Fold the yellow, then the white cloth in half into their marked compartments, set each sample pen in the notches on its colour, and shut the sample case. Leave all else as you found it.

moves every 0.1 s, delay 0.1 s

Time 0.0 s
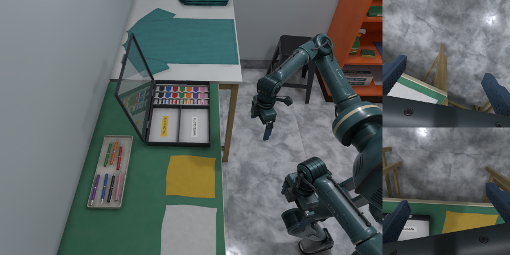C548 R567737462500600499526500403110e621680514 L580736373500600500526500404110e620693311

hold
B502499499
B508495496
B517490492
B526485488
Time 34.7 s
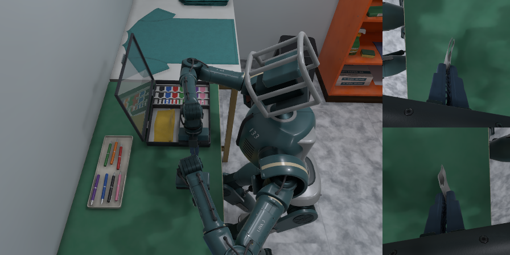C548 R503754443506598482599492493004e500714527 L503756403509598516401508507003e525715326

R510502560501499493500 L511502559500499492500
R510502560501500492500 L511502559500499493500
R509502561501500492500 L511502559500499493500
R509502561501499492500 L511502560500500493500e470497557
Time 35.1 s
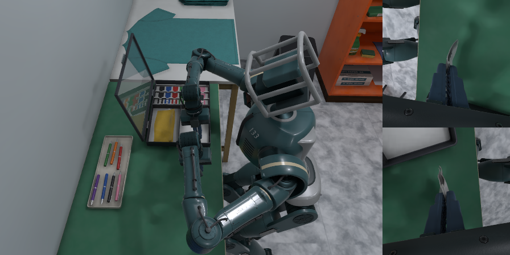C548 R508755468517597482598482494004e512719550 L508756428519597516402518506003e506713346

R510502560501499493500 L510502559500500493500e476497557
R510501560501500493500 L510501559500499493500e481500558
R510501561500500492500 L511501560500499492500e486501559
R509501561500499492500 L510502559500499492500
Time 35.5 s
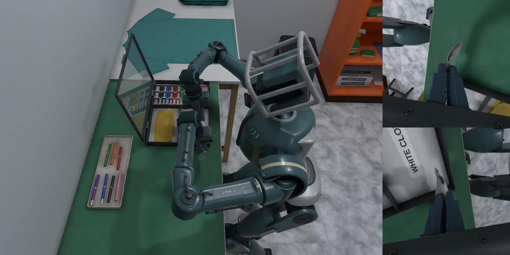C548 R512756493527595482596472495004e531722568 L512756453528595515404528505003e495713370

R509501559501499493500 L509502557500499493500
R509500555501499493500 L509501554500500494500
R507501544501500494500 L507501543500500495500
R504501530 L504501528
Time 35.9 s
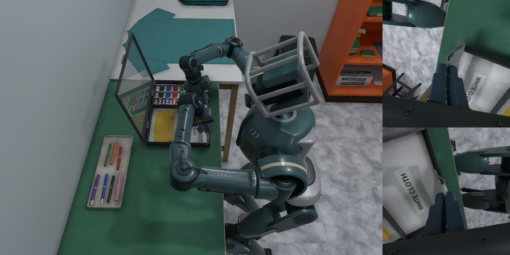C548 R516756518537591481592462496004e550723577 L517757477538591515408538504003e493714395

R502500514502499499500 L501501512501500498500
R501500505 L499500503501500499500
L498500499
hold
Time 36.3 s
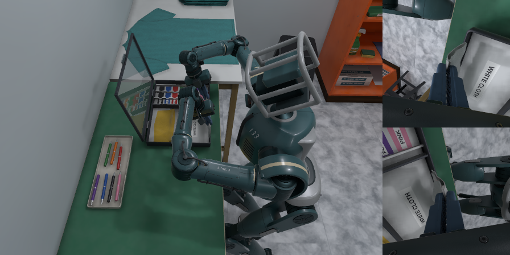C548 R518756526539590481591459496004e555723579 L519757485541590515409541504003e494715403

hold
R499501500 L498502498
R498505500500500499500 L497506498
R497511500500500498500 L496511498499500498500
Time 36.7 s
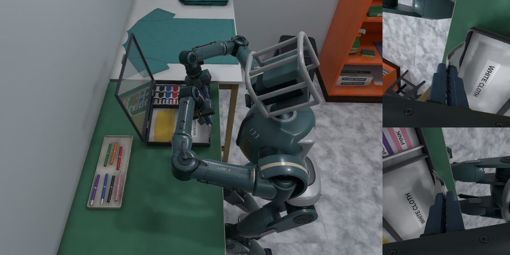C548 R518756526539590482591459496004e555723579 L519757485541590516409541504003e494715403

R496519499501500497500 L494520497499499497500e499509497
R493526499501499496500e491504498 L491527497499499496500
R487527499500499495500 L485527497500499495500
R482525500500500494500 L480525498500500494500
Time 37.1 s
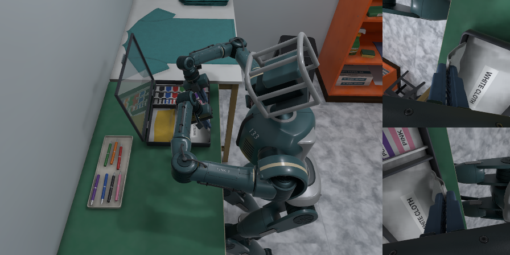C548 R516763526544588482589455497004e553724578 L517764485544588515410544503003e494719402

R479523500501500494500 L477523498500500494500
R478521500501500495500 L476521499500500495500
R478518500501500496500 L476519498500500496500
R478516500500500497500 L476517498499500497500
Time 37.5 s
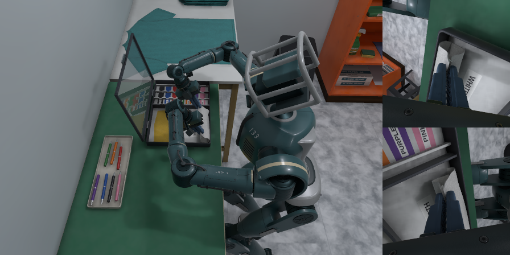C548 R508773526551584481585448497004e544728575 L509773485551584516414552503003e494727403

R478515500500500498500 L477516499499500497500
R480514500501500498500 L478514499500500498500
R484511499 L482512498
R489507499501500499500 L487508498500500499500
